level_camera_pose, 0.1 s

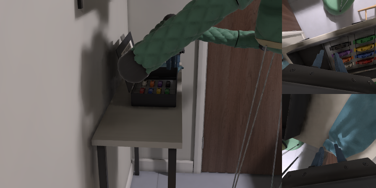R 188 545 1915, 0 100 0, -53 0 85, 34. L 139 470 1619, 0 100 0, -60 0 -80, 34. Base. Camera 593, -1 35 94, 100 2 0
R547636729500600500447500585034 L535618655500600500440500420034 B500500500

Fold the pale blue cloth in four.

R548642728
